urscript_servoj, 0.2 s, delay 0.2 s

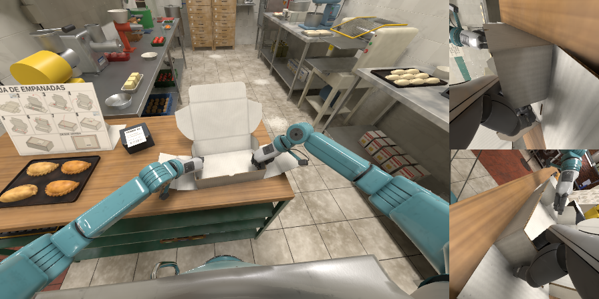R joints 42 41 -47 90 76 -67 -63, 476 -195 20, 18 -8 -98, 1 100 -8, 0, tips 15 39 123, 21 52 125, 7 51 125. L joints 28 32 -51 107 17 -42 -40, 510 94 39, 76 14 -63, -14 99 4, 0, tips 11 -44 122, 22 -41 120, 6 -57 126. Torso joints 386. Base. Camera 120 -7 558, 65 -6 -76, -9 -100 0
servoj([0.7413, 0.7088, -0.8282, 1.5740, 1.3305, -1.1750, -1.0995]) # right
rq_move(255) # right
set_thumb([0.015, 0.039, 0.123]) # right
set_index([0.021, 0.052, 0.125]) # right
set_middle([0.007, 0.051, 0.125]) # right
servoj([0.4914, 0.5553, -0.8873, 1.8698, 0.2894, -0.7384, -0.6941]) # left
rq_move(255) # left
set_thumb([0.011, -0.044, 0.122]) # left
set_index([0.022, -0.041, 0.120]) # left
set_middle([0.006, -0.057, 0.126]) # left
set_torso([0.386])
set_base([0.000, 0.000, 0.0000])

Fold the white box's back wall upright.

servoj([0.7365, 0.7074, -0.8316, 1.5669, 1.3267, -1.1706, -1.1043]) # right
set_thumb([0.021, 0.070, 0.107]) # right
set_index([0.020, 0.037, 0.118]) # right
set_middle([0.005, 0.038, 0.117]) # right
servoj([0.5146, 0.5509, -0.8896, 1.8655, 0.3141, -0.7678, -0.6937]) # left
set_thumb([0.012, -0.046, 0.121]) # left
set_middle([0.006, -0.055, 0.125]) # left
